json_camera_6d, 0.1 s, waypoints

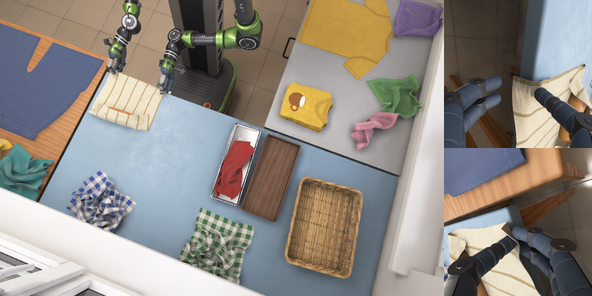R -513 -369 1374, -35 65 68, 47 -51 72, 0, tips 0 -10 144, 12 2 146, -12 4 147. L -276 -284 1374, -25 79 56, -25 50 -83, 40, tips 0 29 146, 12 -28 147, -12 -28 147. Base. Camera 1268, 1 -23 -97
{"right": {"position": [-0.513, -0.369, 1.374], "rotation": [-0.813, -0.568, 0.128, 0.469, -0.508, 0.723], "gripper": 0.000, "thumb": [0.000, -0.010, 0.144], "index": [0.012, 0.002, 0.146], "middle": [-0.012, 0.004, 0.147]}, "left": {"position": [-0.276, -0.284, 1.374], "rotation": [0.935, 0.347, -0.073, -0.251, 0.502, -0.827], "gripper": 0.040, "thumb": [0.000, 0.029, 0.146], "index": [0.012, -0.028, 0.147], "middle": [-0.012, -0.028, 0.147]}, "base": [0.000, 0.000, 0.000]}

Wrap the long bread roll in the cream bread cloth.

{"right": {"position": [-0.513, -0.368, 1.373], "rotation": [-0.812, -0.568, 0.134, 0.476, -0.511, 0.716], "gripper": 0.001, "thumb": [0.000, -0.008, 0.144], "index": [0.012, 0.000, 0.145], "middle": [-0.012, -0.002, 0.144]}, "left": {"position": [-0.275, -0.279, 1.375], "rotation": [0.936, 0.346, -0.073, -0.249, 0.498, -0.831], "gripper": 0.049, "thumb": [0.000, 0.035, 0.145], "index": [0.012, -0.032, 0.147], "middle": [-0.012, -0.032, 0.147]}, "base": [0.000, 0.000, 0.000]}
